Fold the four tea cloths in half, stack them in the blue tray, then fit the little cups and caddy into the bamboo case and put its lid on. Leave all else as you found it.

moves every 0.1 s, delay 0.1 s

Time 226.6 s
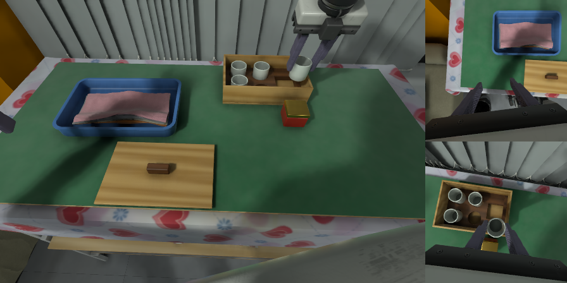C553 R561584373501596526600500497048e609513296 L407567304497598519599500517080e372533234 E488553

R471500505e479496512
R473501504e480495510
R477500504
R481500503
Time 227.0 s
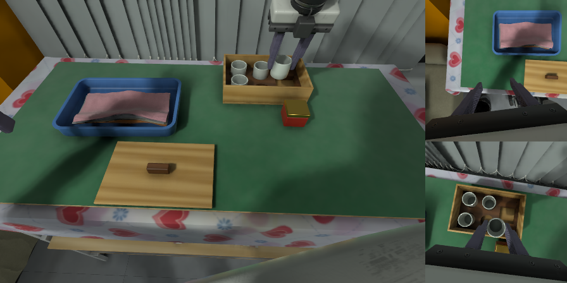C553 R549584375501596526600500497048e600511302 L407566304497598519599500517080e372533234 E488553

R485500502
R488500502
R491500501
R495500501
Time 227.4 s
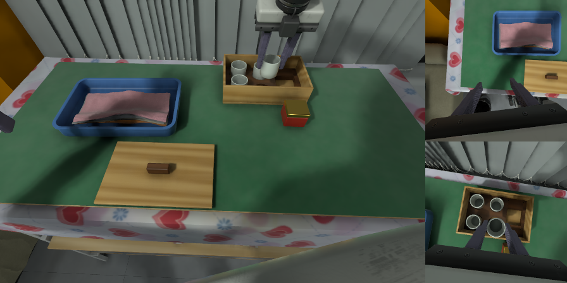C553 R543584376501596526600500497048e594511305 L407566304497598519599500517080e372533234 E488553

hold
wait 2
R500501500
R500503500
R500505500
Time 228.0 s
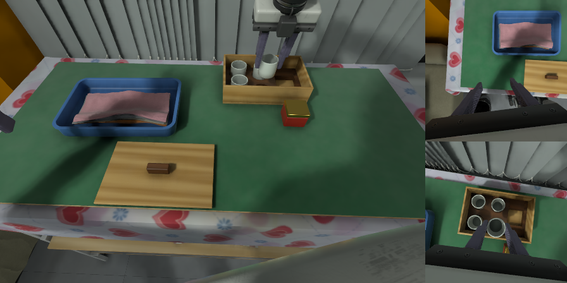C553 R542584377501596527600500497048e593511305 L407566304497598519599500517080e372533234 E488553

R500506500
R500506500
R500505500
R500505500
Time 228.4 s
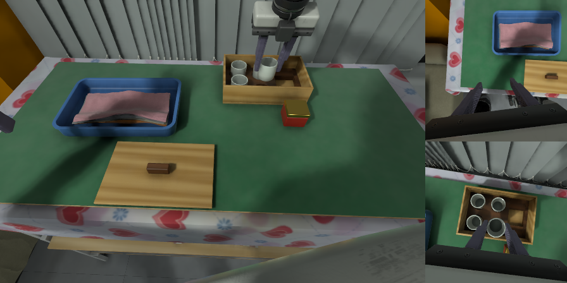C553 R542587377501596526600500497048e593512305 L407566304497598519599500517080e372533234 E488553

R500505500
R500505500
R500505500
R500506500
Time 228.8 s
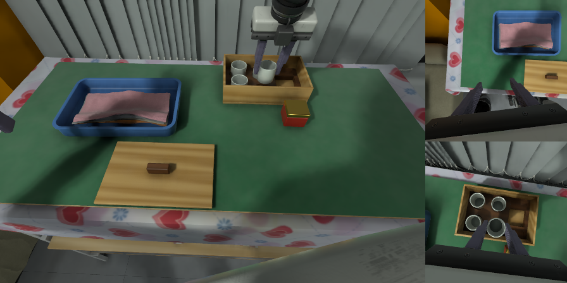C553 R542589377501596527600500497048e593513306 L407566304497598519599500517080e372533234 E488553

R500506500
R499505500
R499505500
R500505500
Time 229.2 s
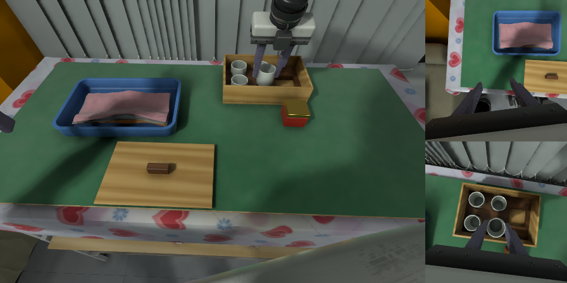C553 R542591377501596527600500497048e593514306 L407566304497598519599500517080e372533234 E488553

R500505500
R500506500e498499501
R500506500
R500505500
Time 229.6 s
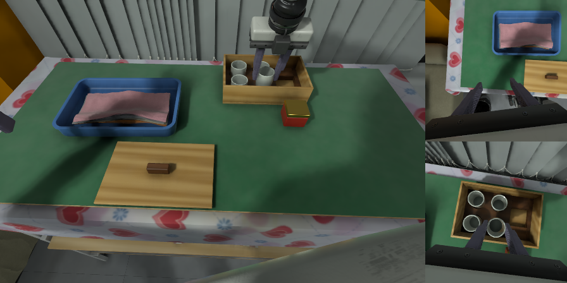C553 R542594377501596526600500497048e593515306 L407566304497598519599500517080e372533234 E488553

R500506500
R500505500
R500505500
R500505500
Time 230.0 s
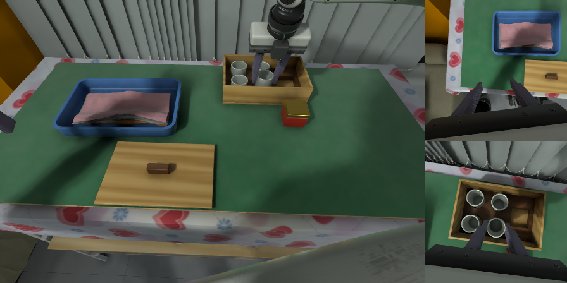C553 R541597377501596526600500497048e593516307 L407567304497598519599500517080e372533234 E488553

R500505500
R500505500
R500506500
R500506500
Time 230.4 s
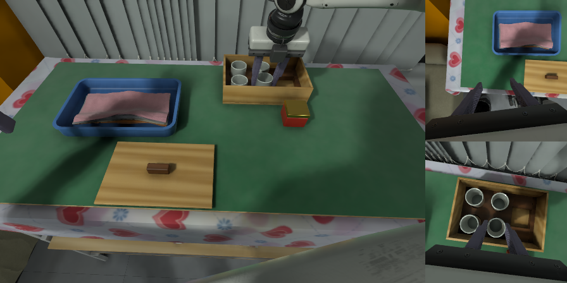C553 R541599377501596527600500497048e593517307 L407567304497598519599500517080e372533234 E488553

R500505500
R500504500
hold
hold
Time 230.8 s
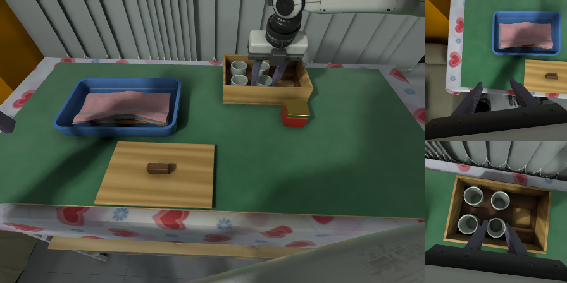C553 R541601377501596527600500497048e593518307 L407567304497598519599500517080e372533234 E488553

hold
R500502500500500500505
R500501500500500500510
R500501500500500500509
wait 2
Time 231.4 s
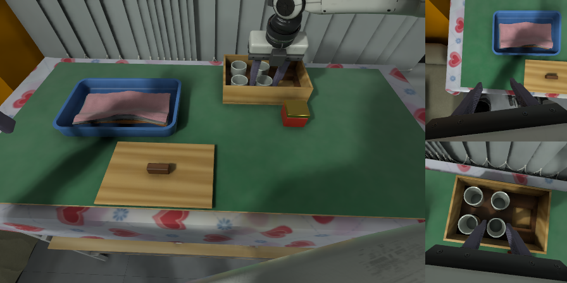C553 R541601377501596527600500497058e593518307 L407567304497598519599500517080e372533234 E488553

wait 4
R500499500
R500497500
R500495500
R500490500
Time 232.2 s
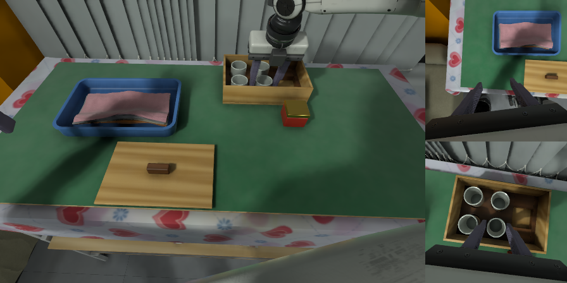C553 R542601377501596527600500497057e593518307 L407567304497598519599500517080e372533234 E488553

R500485500
R500480500
R501476499e500488497
R502476497499497499500e501487496
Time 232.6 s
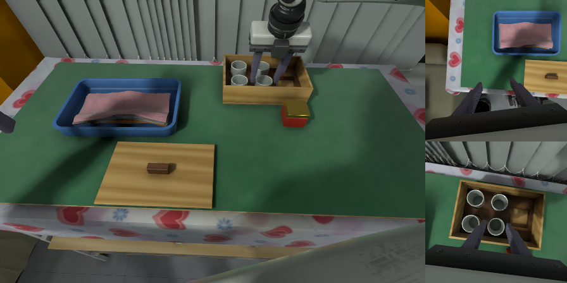C553 R542593377501596527600500497057e593514306 L407567304497598519599500517080e372533234 E488553

R503481494498493499503
R505489493498489498500
R505495492498485498500
R505498491498483498500
